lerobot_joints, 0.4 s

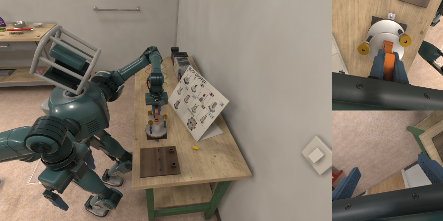R joints 6 131 22 100 -43 105 -157, 317 -361 333, 0 0 -100, 0 100 0, 110. L joints 123 44 -101 116 -63 91 3, 368 154 176, -1 0 -100, -92 -40 1, 14. Torso joints 247. Base. Camera 606 -522 820, -20 73 -66, 96 29 3
{"right_j1.pos": 5.6, "right_j2.pos": 130.6, "right_j3.pos": 22.2, "right_j4.pos": 100.2, "right_j5.pos": -43.3, "right_j6.pos": 104.8, "right_j7.pos": -157.1, "right_grip.pos": 100, "left_j1.pos": 123.0, "left_j2.pos": 43.9, "left_j3.pos": -100.6, "left_j4.pos": 115.9, "left_j5.pos": -62.9, "left_j6.pos": 91.4, "left_j7.pos": 3.5, "left_grip.pos": 12, "t1.pos": 246.8, "forward.pos": 0.0, "left.pos": 0.0, "turn_left.pos": 0.0}

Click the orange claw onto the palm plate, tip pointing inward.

{"right_j1.pos": 5.6, "right_j2.pos": 130.6, "right_j3.pos": 22.2, "right_j4.pos": 100.2, "right_j5.pos": -43.3, "right_j6.pos": 104.8, "right_j7.pos": -157.1, "right_grip.pos": 100, "left_j1.pos": 122.0, "left_j2.pos": 44.1, "left_j3.pos": -101.1, "left_j4.pos": 116.7, "left_j5.pos": -64.0, "left_j6.pos": 90.4, "left_j7.pos": 3.8, "left_grip.pos": 7, "t1.pos": 246.8, "forward.pos": 0.0, "left.pos": -0.1, "turn_left.pos": 0.0}
